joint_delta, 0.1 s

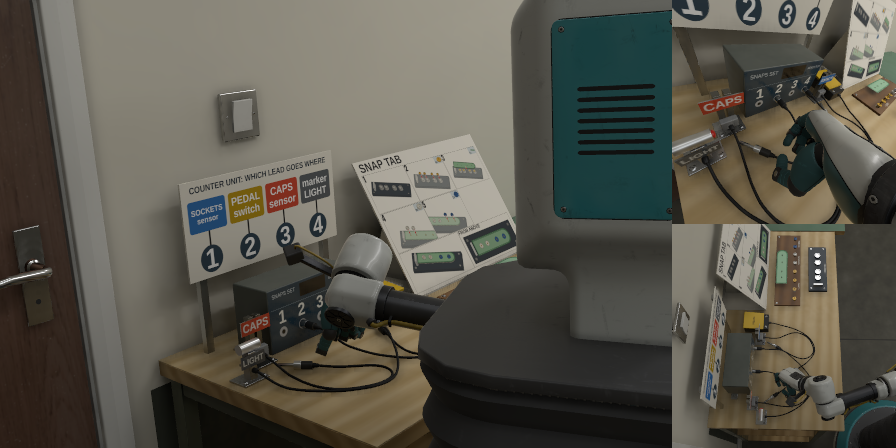R joints 3 9 96 -24 -70 87, 467 -365 33, 36 10 -93, 26 -96 0, 6, tips 18 32 106, 18 62 108, 6 43 74, -10 40 66, -21 39 59. Torso joints 399. Base. Camera -61 731 540, 40 -89 -24, -92 -39 -7

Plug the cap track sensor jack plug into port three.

R505497487496508503501t500500500i500500500m500500500r500500500l500500500 B500500500
